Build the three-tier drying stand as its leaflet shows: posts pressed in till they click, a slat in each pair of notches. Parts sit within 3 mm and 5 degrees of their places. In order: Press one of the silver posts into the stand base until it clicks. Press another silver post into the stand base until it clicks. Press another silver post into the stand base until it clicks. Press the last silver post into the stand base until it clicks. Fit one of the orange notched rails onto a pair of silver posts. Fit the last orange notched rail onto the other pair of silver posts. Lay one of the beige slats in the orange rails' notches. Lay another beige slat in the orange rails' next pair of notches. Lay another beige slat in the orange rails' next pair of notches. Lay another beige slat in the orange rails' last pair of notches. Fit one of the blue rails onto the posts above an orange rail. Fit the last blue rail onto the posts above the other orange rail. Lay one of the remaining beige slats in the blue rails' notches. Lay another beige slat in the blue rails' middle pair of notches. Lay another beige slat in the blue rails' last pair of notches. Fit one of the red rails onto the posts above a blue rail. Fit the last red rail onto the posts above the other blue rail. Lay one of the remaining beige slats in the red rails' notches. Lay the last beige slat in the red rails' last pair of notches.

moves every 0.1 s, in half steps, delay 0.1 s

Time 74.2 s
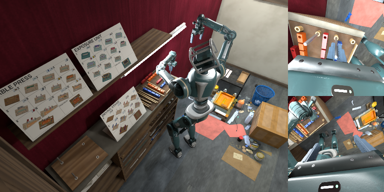C548 R626734647500600501584500554110e690706618 L573829651500600501580501439009e538773585

L475456454
L453474428
L441486408
L432490393
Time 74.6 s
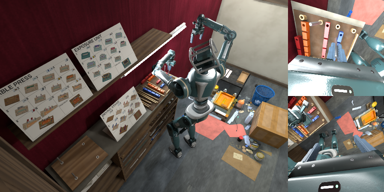C548 R626734647500600501584500554110e690706618 L566821640500600502580501439009e527768579

L429488388498500500500
L428486386
L428486386
L431484387
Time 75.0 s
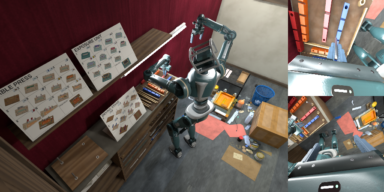C548 R626734647500600500584500554110e690706619 L551818617500600502579502439009e508768559

L431484387e447486380
L430482385
L430482385
L428482386
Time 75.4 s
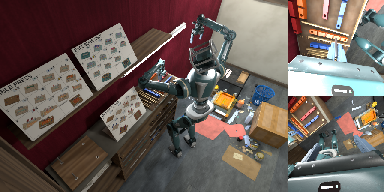C548 R626734647500600500584500554110e690707618 L537814593500600502580501439009e496766534

L431484387
L431484387
L431482387
L428482386
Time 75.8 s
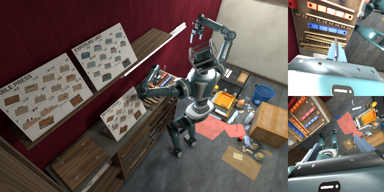C548 R626734647500600500584500554110e690707618 L522811569500600502580501439009e494766503

L430482385
L433484387
L435484389
L441484400
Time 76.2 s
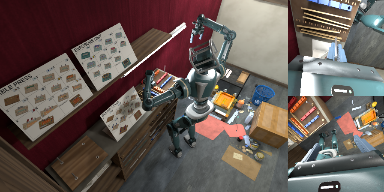C548 R626734646500600500584500554110e690707618 L508807546500600502580501439009e505767474

L451486416
L464490442
Re500498500 L478496464e520508480
L488498482
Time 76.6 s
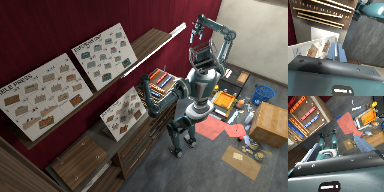C548 R626734646500600501584500554110e690707618 L499804530500600502580501439009e517768459

hold
hold
hold
B500501500
B499503500
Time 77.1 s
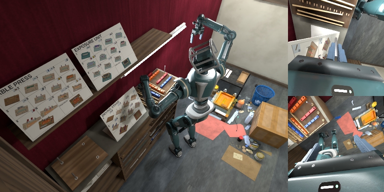C548 R626734647500600501584499554110e690706618 L498804528500600501579501439009e518769458

B497506500
B496510500
B495514500
B494517500
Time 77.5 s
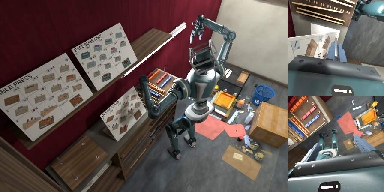C548 R624734644500600501584500554110e689706616 L496804526499600501579501439009e516769456

B493520500
B491523500
B490526499
B489528499
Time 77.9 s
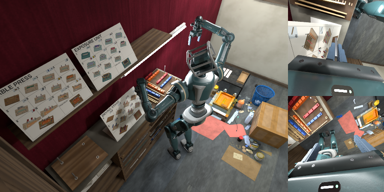C548 R618734636500600500584500554110e683706609 L490804518500600501579501439009e511769449

B489531500
B488533500
L500500498 B487535500
B486537499
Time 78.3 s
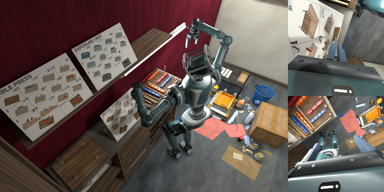C548 R610734625500600501585500553110e675706598 L482804507500600501579501439009e503769438

B486538500
B486539500
B485539500
B485540499
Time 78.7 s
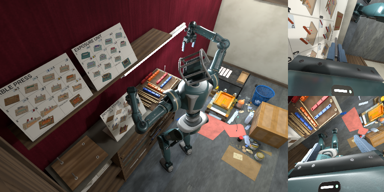C548 R600734611500600501585500553110e665706585 L472804493500600501579501439009e493769425

B485541499
B485541500
B485540500
B485539500
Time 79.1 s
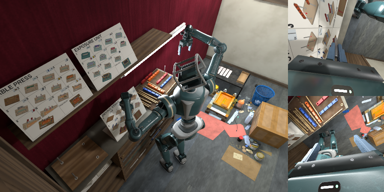C548 R589734596500600501585499553110e654706570 L460804479500600501579501439009e482769410

B485538499
B486537499
B487535500
B488534500
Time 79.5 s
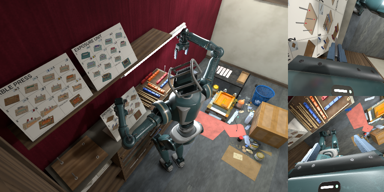C548 R579734583500600501585499553110e644706556 L450804465500600501579501439009e471769397

B488531500
B489529499
B490526500
B492523500
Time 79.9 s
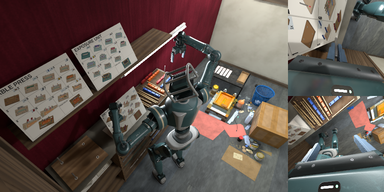C548 R571734572500600501585499553110e636706544 L442804454500600501579501439009e463769385

B493520500
B493518500
B494515500
B496511500
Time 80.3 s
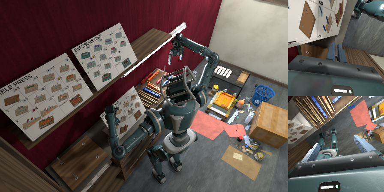C548 R565734565500600501585499553110e630706537 L437804447500600501579501439009e457769378

B498507500
B499504500
hold
hold
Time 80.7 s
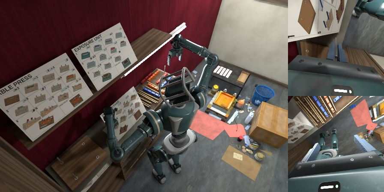C548 R563734562500600501585499553110e627706534 L435804445500600501579501439009e455769375

hold
hold
L491500487
L478500474
L459500457
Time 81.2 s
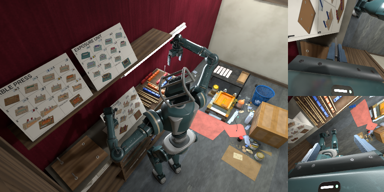C548 R564734562500600501585499553110e627706534 L434804444500600501579501439009e455769374

L439500449e520490479
L412502451
L390504463
L378518484500500500500
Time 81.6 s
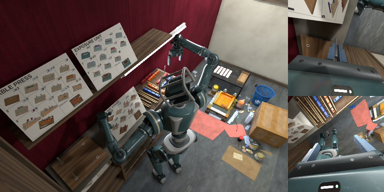C548 R564734562500600501585500553110e628706534 L422804434500600501579501439009e459767371

L378534501
L385556507
L394570510
L394572510
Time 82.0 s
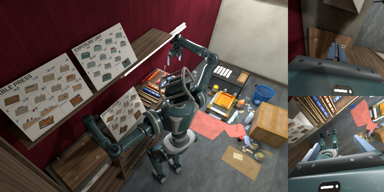C548 R563734562500600501585500553110e628706534 L397811432501600501579500439009e449766380

L392564510
L402552510
L418540509
L442528506
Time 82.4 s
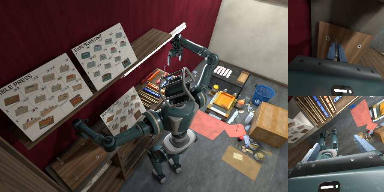C548 R563734562500600501585500553110e628706534 L375824433501600501579500439009e439768395

L466520505500500500500
L484512503
hold
hold
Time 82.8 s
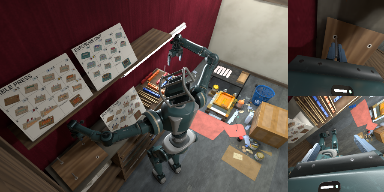C548 R563734562500600501585500553110e628706534 L367829434501600501579500439009e435770404

hold
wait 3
L498506502
L497514505
L499516504
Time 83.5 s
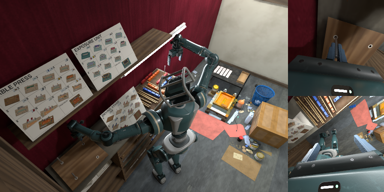C548 R564734562500600501585499553110e628706534 L367830434500600501579500439009e435770404

L500514502
L500512500
L500512500
hold
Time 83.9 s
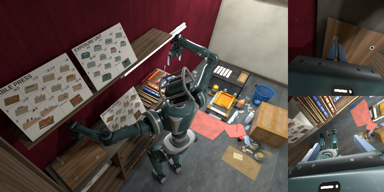C548 R564734562500600501585499553110e628706534 L366833435500600501579500439009e435770405

L500504500
hold
hold
L500508500
L500516500
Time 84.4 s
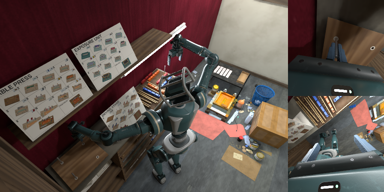C548 R563734562500600501585499553110e628706534 L366834435500600501579500439009e435771405

L500522500
L500522500
L500520502
L500524500
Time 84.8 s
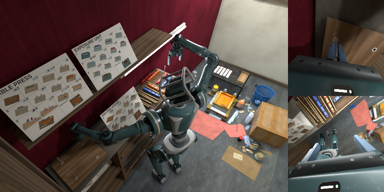C548 R564734562500600501585500553110e628706534 L367837434500600501579500439009e435771406

hold
hold
hold
L500516500
L500508500
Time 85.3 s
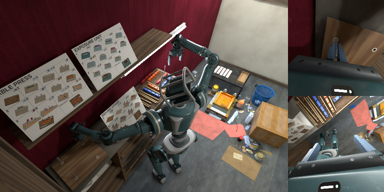C548 R564735562500600501585500553110e628706534 L367837434500600501579500439009e435772406

L500500500
L500494500
L500492500
hold
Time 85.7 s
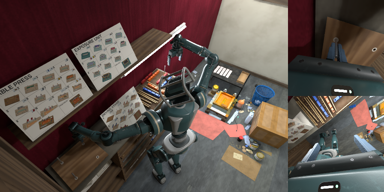C548 R563734562500600501585499553110e628706534 L367837434500600501579500439009e435771405

hold
L500496500502500500519
L500498502
L502500500500500500500
hold
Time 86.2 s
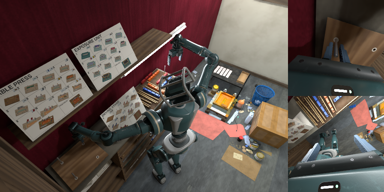C548 R564734562500600501585500553110e628706534 L367836435500600502579501439026e435771405

hold
hold
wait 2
L500486500
L500468500
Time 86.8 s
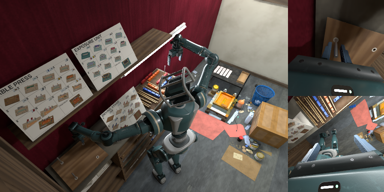C548 R563734562500600501585499553110e628706534 L367837435500600501579501439028e435771405

L500442500
L500424500
L504416501
L513420501
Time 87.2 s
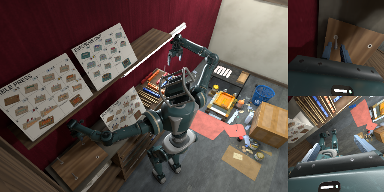C548 R563734562500600501585499553110e628706534 L367826434500600501579501439028e435769404

L544440505
L578462511
L607484515
L624494517e543502424
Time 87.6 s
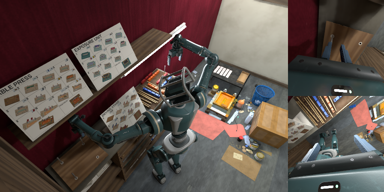C548 R563734562500600501585499553110e628706534 L375813436500600501579501439028e439767396

L629490520500500498500e542504434
L629478520e536504448
L628472525500500498500e529502461
L626474529e521504475
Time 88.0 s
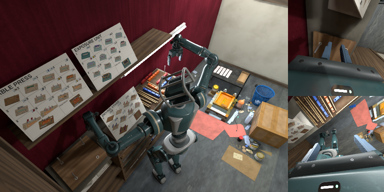C548 R563734562500600501585499553110e627706534 L401809440499600501579501439028e448767382

L618478549500500498500e502502498
L608486570e479500525
L598492588
L590496598500500498500
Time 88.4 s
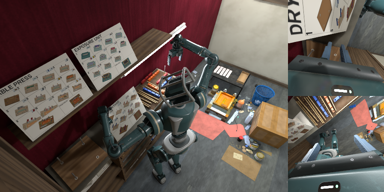C548 R564734562500600501585499553110e627706534 L426805450499600501579501439028e449768381

L587500603
L582502601
L572500591
L560500575
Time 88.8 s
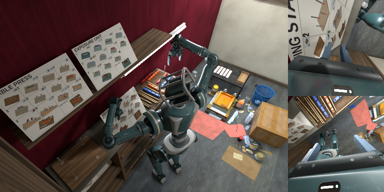C548 R563734562500600501585499553110e627706534 L444804471499600500579501439028e437766398

L542502555
L527502533
L511500516
hold
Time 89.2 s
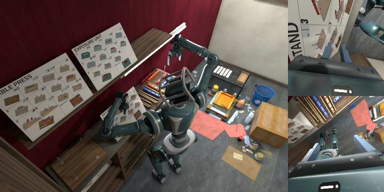C548 R564734562500600501585499553110e627706534 L453804483500600500579500439028e432766413

hold
L500500500
hold
B501498500
B502496500
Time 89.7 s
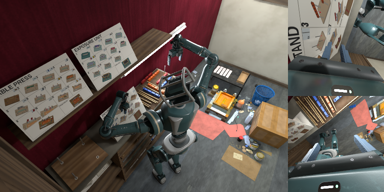C548 R563734562500600501585499553110e627706534 L454804484500600501579500439028e432766414

B503492500
B504489500
B505485500
B506482500
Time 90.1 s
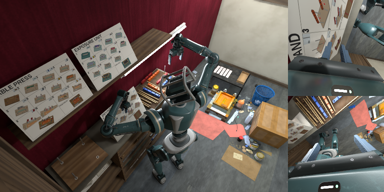C548 R566734565500600501585499553110e629706536 L456804487500600501579500439028e434766417

B508479500
B509477500
B510474500
B510472500
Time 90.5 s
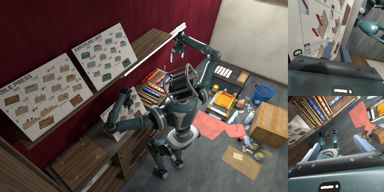C548 R572734573500600501585499553110e635706544 L462804495500600501579500439028e440766424

B511469500
B512468500
B513465500
B514464500
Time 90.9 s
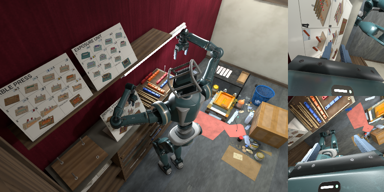C548 R580734584500600501585499553110e643706554 L471804506500600501579500439028e448766434

B514462500
B514462499
B515460499
B515460500
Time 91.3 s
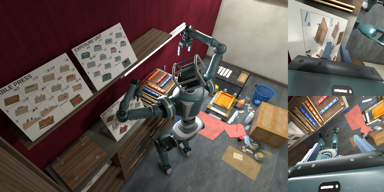C548 R591734598500600501585499553110e653706568 L481804520500600501579500439028e458766448

B515460500
B515460500
B515460500
B515460500
